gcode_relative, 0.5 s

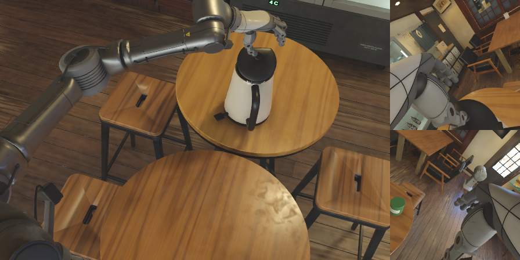R 480 90 1523, 0 0 -100, 100 0 0, 104, tips 9 -10 133, 25 112 135, 7 113 135, -11 113 131. L 553 904 1334, 30 22 -93, -75 -54 -37, 62, tips 13 -15 134, 24 -92 136, 6 -94 135, -11 -94 131. Camera 618 -39 2179, -16 57 -80, 95 30 3

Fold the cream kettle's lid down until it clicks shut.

T1 G91 G1 X-0.2 Y0.3 Z0.1
T2 G91 G1 X-20.5 Y42.8 Z-51.8 A0.0 B0.0 C0.0 S64.2
T2 M100 (thumb) -1.6 21.6 2.0
T2 M100 (index) 1.2 -8.7 0.1
T2 M100 (middle) 0.0 -3.8 0.7
T2 M100 (ring) 0.1 0.4 0.0
